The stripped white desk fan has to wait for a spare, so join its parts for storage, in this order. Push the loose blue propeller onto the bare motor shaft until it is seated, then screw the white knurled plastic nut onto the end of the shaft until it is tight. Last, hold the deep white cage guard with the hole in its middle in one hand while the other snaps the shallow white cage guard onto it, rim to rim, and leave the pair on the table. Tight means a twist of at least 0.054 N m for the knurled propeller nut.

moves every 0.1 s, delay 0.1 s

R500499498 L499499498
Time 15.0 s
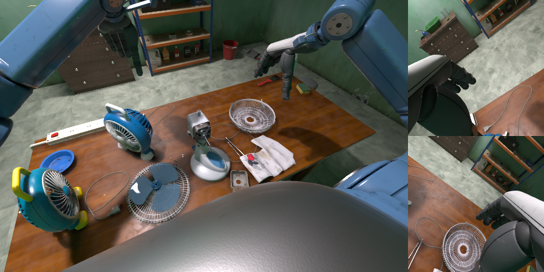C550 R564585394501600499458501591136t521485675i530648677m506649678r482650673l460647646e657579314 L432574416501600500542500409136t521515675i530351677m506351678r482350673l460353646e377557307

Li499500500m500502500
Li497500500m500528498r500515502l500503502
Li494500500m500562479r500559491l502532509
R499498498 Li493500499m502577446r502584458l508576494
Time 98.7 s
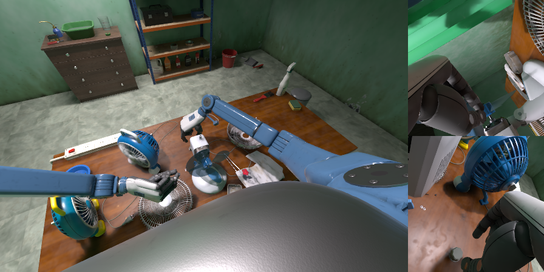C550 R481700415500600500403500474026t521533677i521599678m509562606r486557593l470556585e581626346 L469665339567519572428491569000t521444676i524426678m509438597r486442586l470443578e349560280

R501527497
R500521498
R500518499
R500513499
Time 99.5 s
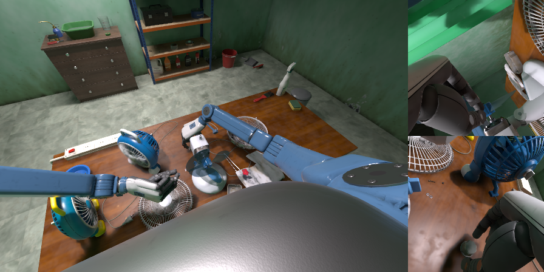C550 R481713414500600499403500474026t521533677i521599678m509562606r486557593l470556585e577629344 L469665339567519572428491569000t521445676i524426678m509438597r486442586l470443578e349560279

R500499499
R500500499
R500501498
R500501498
R501502498
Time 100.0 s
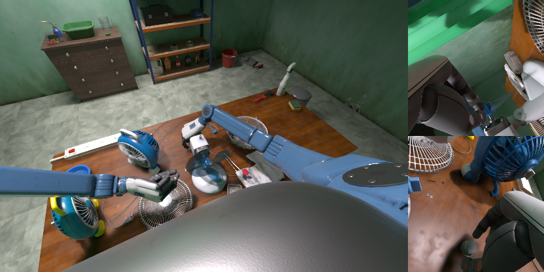C550 R481714414500600500403500474026t521533677i521599678m509562606r486557593l470556585e577629344 L469665339567519572428491569000t521445676i524426678m509438597r486442586l470443578e349560279

R501502499
R500502499
R500502499
R500502499
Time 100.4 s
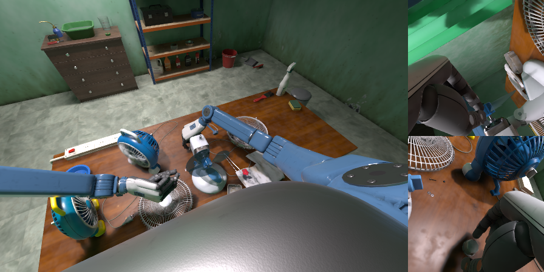C550 R481715414500600499403500474026t521533677i521599678m509562606r486557593l470556585e577629344 L469665339567519572428491569000t521445676i524426678m509438597r486442586l470443578e349560280

R500502498
R500501498 Lt500497499
R500501498501500500500
R500501499
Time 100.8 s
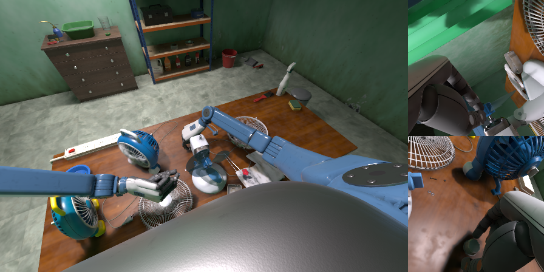C550 R481716414500600499403500474026t521533677i521599678m509562606r486557593l470556585e576630343 L469665339567519572428491569000t521444676i524426678m509438597r486442586l470443578e349560279

R500501499
hold
R500499499
hold
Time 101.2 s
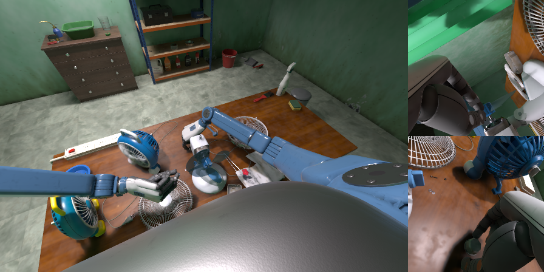C550 R481717414500600500403500474026t521533677i521599678m509562606r486557593l470556585e576630343 L469665339567519572428491569000t521444676i524426678m509438597r486442586l470443578e349560280

hold
R500499499
hold
R499500500
R499501500
R499502499
R500499499
hold
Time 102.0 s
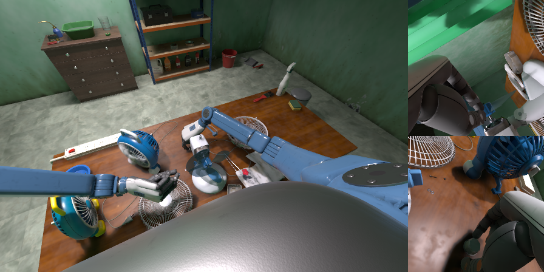C550 R481718414500600500403500474026t522533677i521599678m509562606r486557593l470556585e575630343 L469665339567519572428491569000t521444676i524426678m509438597r486442586l470443578e349560280

R501499499t500501500
hold
hold
hold
Rt500502500i500499500
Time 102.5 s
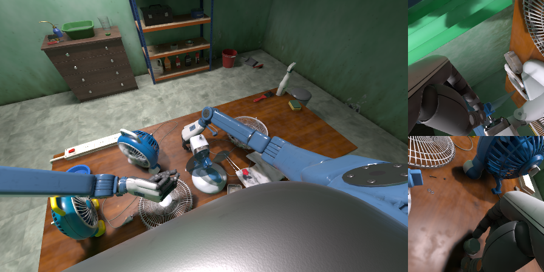C550 R481718414500600500403500474025t522534677i521599678m509562606r486557593l470556585e575630343 L469665339567519572428491569000t521444676i524426678m509438597r486442586l470443578e349560280

Rt500505500i500495500
Rt500508500i500492500
Rt499510500i500489500
hold
Rt500503499i501495499m500500499l500500499
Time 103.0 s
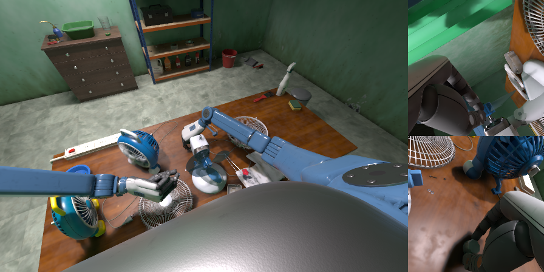C550 R481717414500600500403500474014t521542677i521592679m509562606r486557593l470556585e575630343 L469665339567519572428491569000t521444676i524426678m509438597r486442586l470443578e349560280

Rt501506498i501492498m500500496r500501496l500500496
Rt501509497i501490497m500499495r500500496l501500496
Ri501491497m500500495r500500496l501501496
Rt501511497i502490497m500500495r500500496l501501496
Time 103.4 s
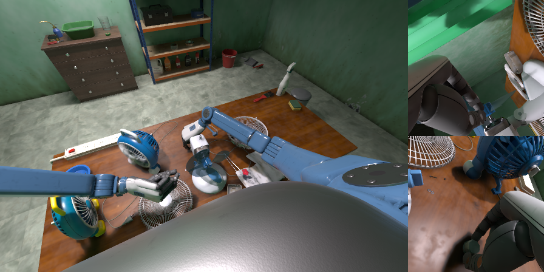C550 R481717414500600500403500474012t522543676i521590678m509561602r486557590l470556581e575630343 L469665339567519572428491569000t521444676i524426678m509438597r486442586l470443578e349560280

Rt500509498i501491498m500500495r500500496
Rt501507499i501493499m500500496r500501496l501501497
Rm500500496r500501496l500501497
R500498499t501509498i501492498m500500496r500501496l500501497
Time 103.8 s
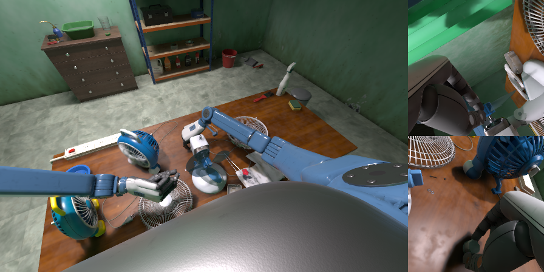C550 R481717414500600500403500474012t522543677i522590678m509562596r486557585l470557577e575630343 L469665339567519572428491569000t521444676i524426678m509438597r486442586l470443578e349560280

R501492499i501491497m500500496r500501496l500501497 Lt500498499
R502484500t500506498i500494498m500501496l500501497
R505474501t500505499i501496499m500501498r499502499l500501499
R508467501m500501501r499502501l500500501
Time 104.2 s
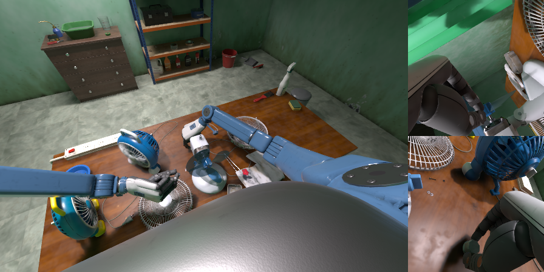C550 R481714414500600500403500474012t522543676i521590678m510563591r486558581l469559573e577629343 L469665339567519572428491569000t521445675i524427678m509438597r486442586l470443578e349560279

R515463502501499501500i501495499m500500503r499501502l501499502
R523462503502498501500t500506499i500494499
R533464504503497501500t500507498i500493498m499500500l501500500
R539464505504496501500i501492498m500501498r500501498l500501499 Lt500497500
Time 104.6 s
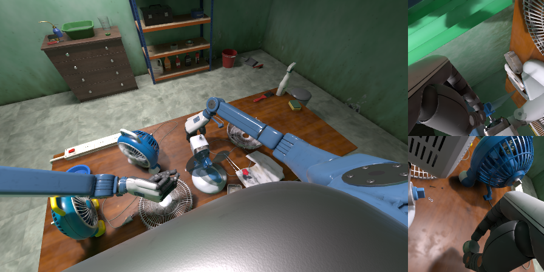C550 R490697416499600504404500472011t522544677i521590678m509563593r486559583l469558575e590625344 L469665339567519572428491569000t521445675i524427678m509438597r486442586l470443578e349560280

R543465505504495501500t500508498i501491498m500501497r500501497l500501498
R545466505504495501500t500509498i501490498r500501497
R546466506504495501500m500500498r500501498
R546466506504495501500
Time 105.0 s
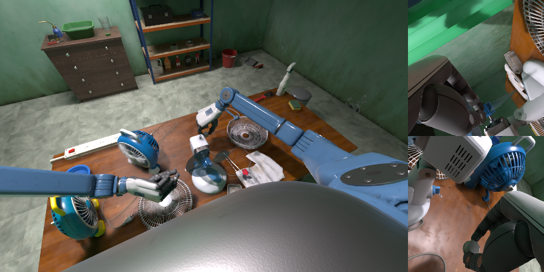C550 R506685419497599510406501467012t522544676i522589678m510564590r486560580l469559573e602620343 L469665339567519572428491569000t521444676i524427678m509438597r486442586l470443578e349560280

R546467501506496501500
R546468495509497501500e544478486
R541474487511499502500e550477477
R534481481513501504500e553473472
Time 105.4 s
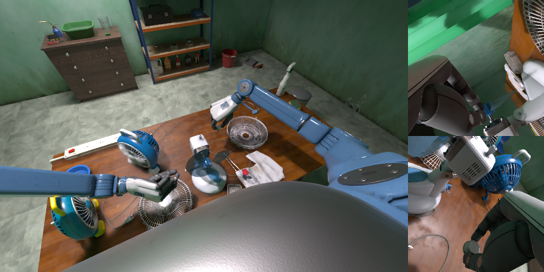C550 R524672419494598521408503462012t522544677i522589678m510564589r486561580l469559573e619612338 L469665339567519572428491569000t521444676i524427678m509438597r486442586l470443578e349560279

R527488476513503505500e550474468
R521491476513504504500
R516495476512504504500 Lt500498499
R514497478511503504500
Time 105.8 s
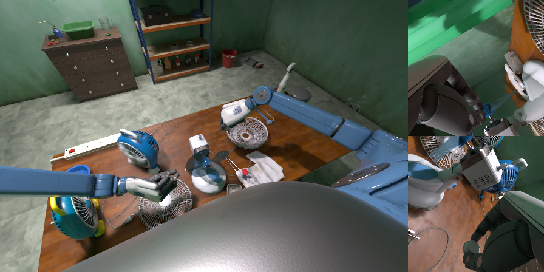C550 R534667412490591539406504467012t522544677i522589678m510564589r486561580l469559573e640600325 L469665339567519572428491569000t521444676i524427678m509438597r486442586l470443578e348560280

R512498479510503504500
R511498480510503504500
R510498479510503503500
R510498481509503503500
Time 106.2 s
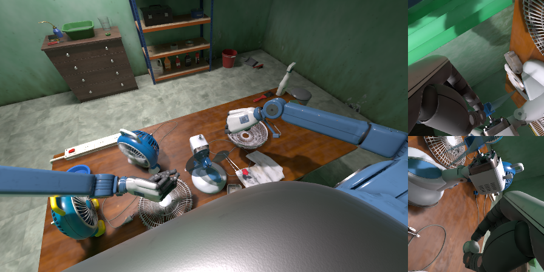C550 R539666404487583554404503473012t522544676i522589678m510564589r486561580l469559573e655586313 L469665339567519572428491569000t521445676i524427678m509438597r486442586l470443578e348560280

R508498483508502503500
R507499485507502502500
R507499485507502502500
R507498485507502502500
